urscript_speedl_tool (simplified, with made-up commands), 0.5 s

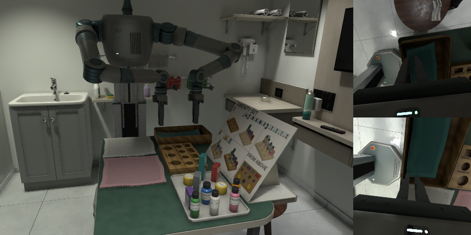R -78 434 1367, 1 100 0, 24 0 -97, 16. L 117 434 1415, 1 100 -3, 24 -3 -97, 16. Base. Camera 525, 1 28 96, 100 -2 0

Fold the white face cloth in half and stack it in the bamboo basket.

right: speedl(in_tool([-0.008, 0.017, -0.030, 0.00, 0.00, 0.00]), a=5)
right: rq_move(224)
left: speedl(in_tool([-0.009, 0.014, -0.028, 0.03, 0.01, 0.00]), a=5)
left: rq_move(222)
set_base([0.000, 0.000, 0.000])
